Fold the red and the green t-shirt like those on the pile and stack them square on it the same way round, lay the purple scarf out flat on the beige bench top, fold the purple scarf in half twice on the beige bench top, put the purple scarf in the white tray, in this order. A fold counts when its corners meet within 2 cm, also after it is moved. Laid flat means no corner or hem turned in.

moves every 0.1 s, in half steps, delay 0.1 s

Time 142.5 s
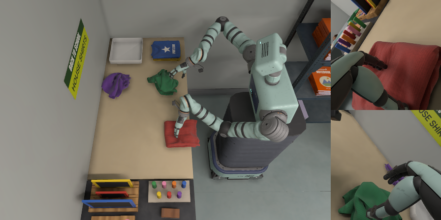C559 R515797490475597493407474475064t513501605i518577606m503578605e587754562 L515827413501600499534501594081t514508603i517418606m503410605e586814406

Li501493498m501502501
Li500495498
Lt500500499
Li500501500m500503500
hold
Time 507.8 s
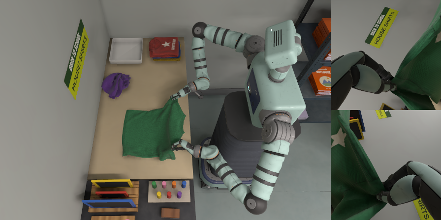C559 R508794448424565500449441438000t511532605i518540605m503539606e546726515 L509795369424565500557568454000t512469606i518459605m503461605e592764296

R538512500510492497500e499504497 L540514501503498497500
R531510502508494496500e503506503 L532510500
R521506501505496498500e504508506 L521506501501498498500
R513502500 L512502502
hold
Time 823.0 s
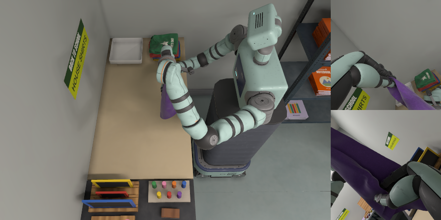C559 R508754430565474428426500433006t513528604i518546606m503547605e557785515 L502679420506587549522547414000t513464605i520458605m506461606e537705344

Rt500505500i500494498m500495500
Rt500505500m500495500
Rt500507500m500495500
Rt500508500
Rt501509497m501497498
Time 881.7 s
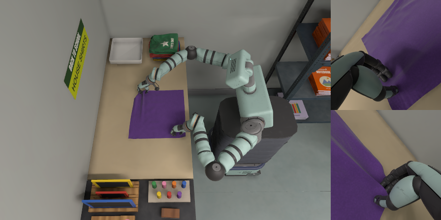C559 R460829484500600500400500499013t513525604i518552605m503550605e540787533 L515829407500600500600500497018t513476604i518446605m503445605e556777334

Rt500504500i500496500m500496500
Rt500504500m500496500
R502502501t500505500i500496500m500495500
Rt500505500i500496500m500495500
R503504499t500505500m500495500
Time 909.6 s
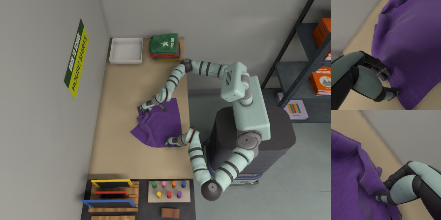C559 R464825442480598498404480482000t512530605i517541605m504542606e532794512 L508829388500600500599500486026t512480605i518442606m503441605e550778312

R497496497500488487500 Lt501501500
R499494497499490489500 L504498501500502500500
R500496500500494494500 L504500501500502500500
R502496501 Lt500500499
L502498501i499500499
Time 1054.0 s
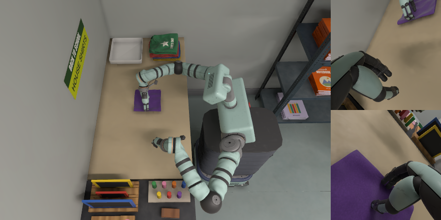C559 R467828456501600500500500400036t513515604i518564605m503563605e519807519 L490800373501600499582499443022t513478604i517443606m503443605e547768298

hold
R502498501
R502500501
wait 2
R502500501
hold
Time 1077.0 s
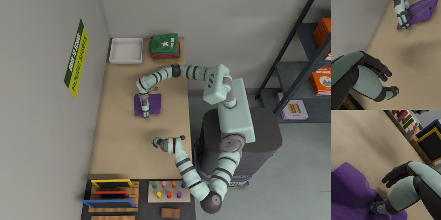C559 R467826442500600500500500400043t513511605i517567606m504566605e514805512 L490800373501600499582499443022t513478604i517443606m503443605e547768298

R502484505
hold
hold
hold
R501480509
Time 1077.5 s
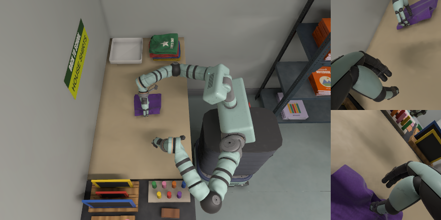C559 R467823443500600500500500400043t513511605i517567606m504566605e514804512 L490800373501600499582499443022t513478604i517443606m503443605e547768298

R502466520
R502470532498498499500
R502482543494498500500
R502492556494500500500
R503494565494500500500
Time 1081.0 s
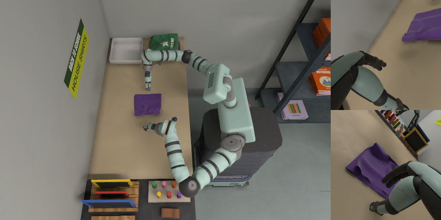C559 R470820489499599490489490401043t513511605i517567606m504566605e536802539 L480803400504600507592499460081t513510603i518412605m503410605e522770317

R512494496504506499500 L483510557506488500500
R514494496504508499500 L483512556506486500500
R514496496504508499500 L483510556504486499500
R515496494504508499500 L485510556504488499500
R516496495504510499500 L485512556506488500500
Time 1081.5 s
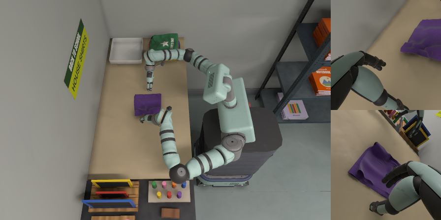C559 R473819489499600494482494402043t513511605i517567606m504566605e538801542 L475807417504599511596499472081t513511603i518411604m503410605e512772332

R520496492507512498500 L483514556508486501500
R527498484510516497500 L482516559508484503500
R534498476512520496500 L481518563509484503500
R539498471512522496500 L482522566509484503500
R540496469512522496500 L484526560509484503500
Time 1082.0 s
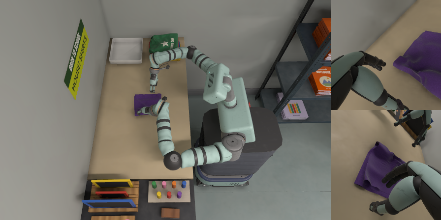C559 R480820485501600503467503405043t513511605i517567606m504566605e542798544 L469812433502598518599501484081t513511603i518411604m503410605e507774345

R535498472511522493500 L487530551509484503500
R527500476510520495500 L490534537509484503500
R518502485508514496500 L495540520508488503500
R508504494505508498500 L500546506506492502500
R503506497 L503542499
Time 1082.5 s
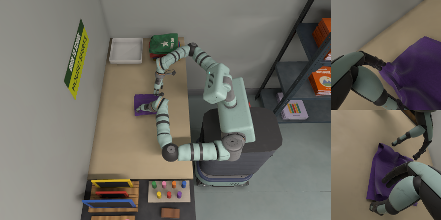C559 R487821480507599512452513413043t513511605i517567606m504566605e543793546 L466822443497597525600503498081t513511603i518411604m503410605e505780358

R503506499 L503530499
R503502499500500500500 L503514499
L501502496500500500500
hold
hold
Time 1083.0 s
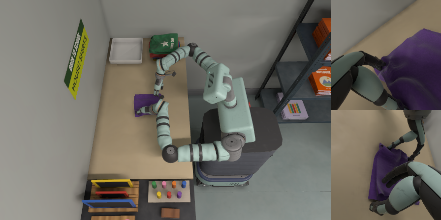C559 R487822480507599512451514414043t513511605i517567606m504566605e543793546 L466828444497597526600504499081t513511603i518411604m503410605e505785358

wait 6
L503498497
L503500499
L503502499
hold
hold
L500502500m500500501
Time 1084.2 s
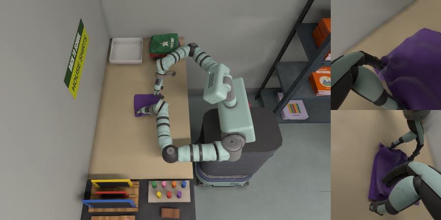C559 R487822480507599512451514414043t513511605i517567606m504566605e543793546 L466829443496597526600504499081t513511603i518411604m504410605e505786358

hold
hold
hold
R500500500 L503502499m500502500
R500504500
R500508500 Lt500499500
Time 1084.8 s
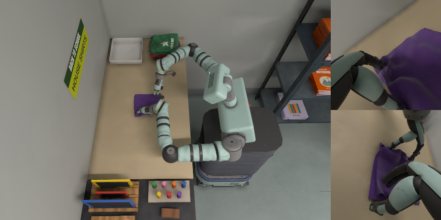C559 R487823480507599512451514414043t513511605i517567606m504566605e543793546 L466829444496597526600505499081t513511603i518411604m504409605e505786358

R500512500 L503502499m499502501
R502512501
R502510501
R500508500 Lm499503501
R501506498
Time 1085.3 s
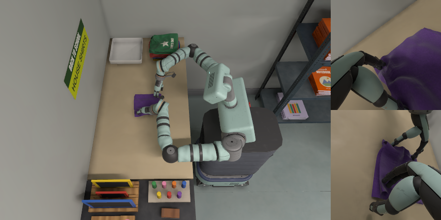C559 R487826480507599512451514414043t513511605i517567606m504566605e544795546 L466829444496597526600505499081t513511603i518411604m504409605e505786358

L503504499t500499500
Lm499504501
L503502499
Lt500499500
Lt500498500m498504501
L503504499t500498500
Lt500497500m498505501
L503502499
hold
L503504499
L503504499
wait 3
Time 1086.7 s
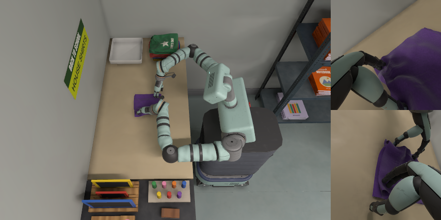C559 R487827480507599512451514414043t513511605i517567606m504566605e544796546 L466829444495597526600505499081t513507603i518411604m503410605e505786358

hold
Lm499505502
hold
R502498501 Lm499506502
hold
R503496503 Lm499506501
R504496506
R505498504 L503504499
R505498504500502500500
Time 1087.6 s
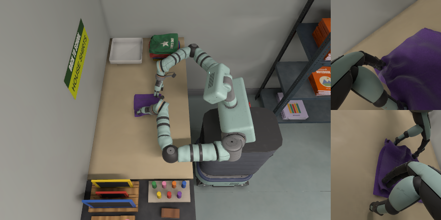C559 R487827481507599512451514414043t513511605i517567606m504566605e545796546 L466829444495597526600505499081t513506603i518411604m503410605e505786358

R504496506
R507496504
R505496504
R503498503
hold
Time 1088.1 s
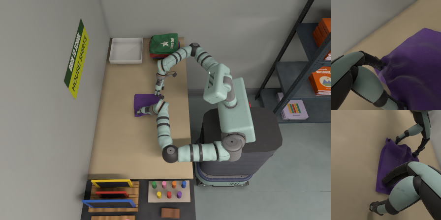C559 R488827483507599512450514414043t513511605i517567606m504566605e547795548 L466829444495597526600505499081t513506603i518411604m503410605e505786358

hold
hold
Lt501500500
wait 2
Lt500501501
Lt499503501
Lt499503500
Lt499503500
hold
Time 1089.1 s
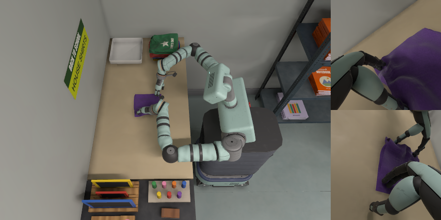C559 R488827483507599512450514414043t513511605i517567606m504566605e547795548 L466829444495597526600505499081t513509603i518411604m503410605e505786358

R503496499
hold
R504498501
R505498504
R507496504 Lt499500499
R507496504500498500500
R505498504
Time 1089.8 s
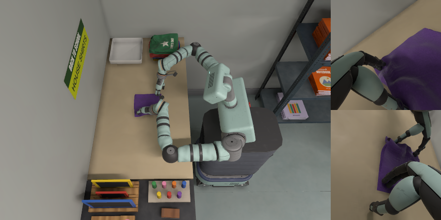C559 R489827484507599512451514414043t513511605i517567606m504566605e548794548 L466829444495597526600505499081t513511603i518411604m503410605e505786358

R505498504
Lt500500501
hold
Lm499505501
hold
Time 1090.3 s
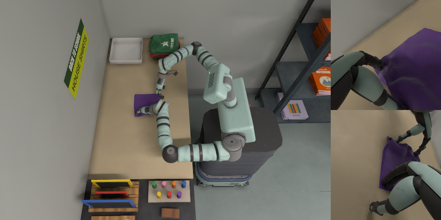C559 R490827485507599512451514414043t513511605i517567606m504566605e549794549 L466829444495597526600505499081t512511603i518411604m503410605e505786358

hold
R503498499
R502500501 Lt501500500
hold
R501500498
hold
R503500499
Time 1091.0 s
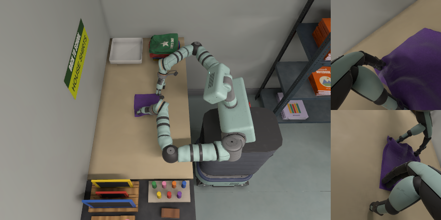C559 R490828485507599512451514414042t513511605i517567606m504566605e549794549 L466829444495597526600505499081t513511603i518411604m503410605e505786358

R502502501m500501500
hold
Lt500499500
hold
hold
Lt499500500
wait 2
R503502499i501499500
Ri501499499 Lt500499500
Rm500501501
Lt500498500
Rm500502501
Ri500501500 Lt500498500
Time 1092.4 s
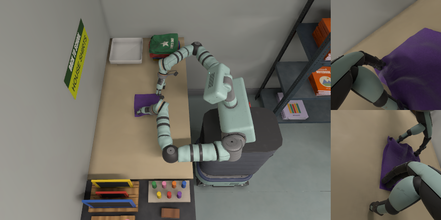C559 R490828485506599512451513414042t513511605i518566605m503566605e550794549 L466829444495597526600505499081t513508603i518411604m503410605e505786358

hold
Ri500501501 Lt500498500
Lt500498500
hold
Lt500498501
Lm499506501
Ri499501500m500502501
Lt500499500
hold
R501496498500500500500m500503501
R500492500 Lm499505501
R502488501503500499500
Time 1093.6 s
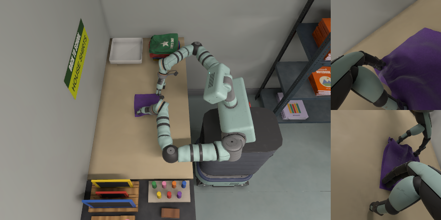C559 R490827485506599511451513414043t513511605i517567605m503568606e550794549 L466829444495597526600505499081t513506603i518411604m503411605e505786358

R503482499m499500500
R503476499500502500500m500498500
R504476501495508502500m500498499 Lm499504501
R506478502489514507500
R512480502489518509500
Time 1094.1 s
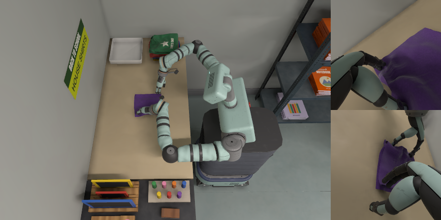C559 R490823485506599509447511416043t513511605i517567605m503567606e550791550 L466829444495597526600505499081t513506603i518411604m503411605e505786358

R514482503489518507500
R512488502490514505500
R510492501494510504500
Lm499504501
hold
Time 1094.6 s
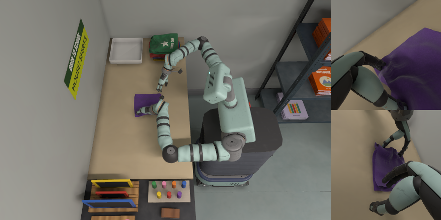C559 R493820486501600501436501423043t513511605i517567605m503567605e559786553 L466829444496597526600505499081t513506603i518411604m503411605e505786358

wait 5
Lm499503502
hold
hold
Lt499501500
Lt499504500m499504501
hold
Lt500503500m499503500
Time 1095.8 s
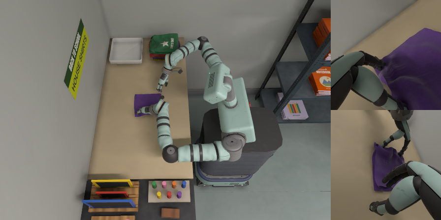C559 R493820486501600501436501423043t513511605i517567605m503567605e559786553 L466829444495597526600505499081t513509603i518411604m503410606e505786358

Lt500502500
hold
R499496497499496502500m500501500 L503496499
R493496496497490501500 L503478497
R488496492498482499500 L503460492
R486494487500476500500 L503450486m501499500
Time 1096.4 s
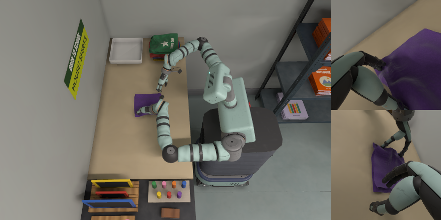C559 R492820486500600500439500421043t513511605i517567605m503567605e558788553 L466827443496597526600504499081t513511603i518411604m503412606e505785358

R483494482499474502500 L505450480498504499500m501498499
R483498482499476502500 L506456470492510497500
R485500482500478500500 L510462457490514499500t500499500
R486498480500480500500 L515468444490514499500m500499500
R486498478500480500500 L521472433490514499500
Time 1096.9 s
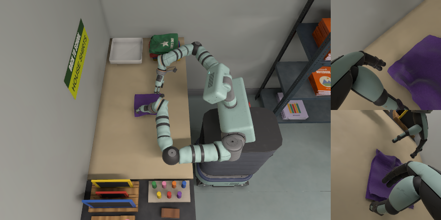C559 R487820482500600499459499409043t513511605i517567605m503568605e549794549 L467815437499598521600503492081t513511603i518411604m503411605e506777351

R488500479502480501500 L523472426489514496500
R488500479502480501500 L525474422489514496500
R487500481500480500500 L526478422488516498500
R487500481499482502500 L525480426490516499500
R489500482499484502500 L524480430492514499500
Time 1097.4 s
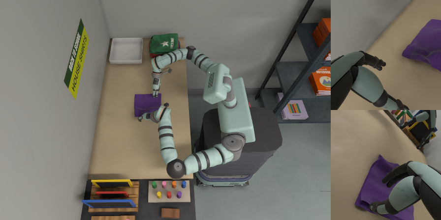C559 R483820476501600500478500403043t513511605i517567605m503568605e539798543 L473809416502599511598500478081t513510603i518411604m503410605e512772333

R489502482500488500500 L523480432494512500500
R489502482500490500500 L524482434494512500500
R489504482500492500500 L526482435496514501500
R489502482497492501500 L526482435496514501500
R491502482497492501500 L526484435496512501500
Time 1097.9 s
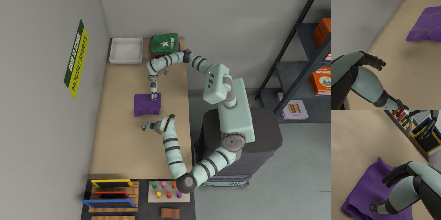C559 R479822471501600499489499401043t513511605i517567605m503568605e533800538 L479804398502600505594500466081t513510603i518411604m503410605e523770316

R491504484500492500500 L528484436496512501500
R491506484500492500500 L531486434496514501500
R492506487499492502500 L531488434496514501500
R494504487499492502500 L528490444496510501500
R495502490500494500500 L521492458496508499500
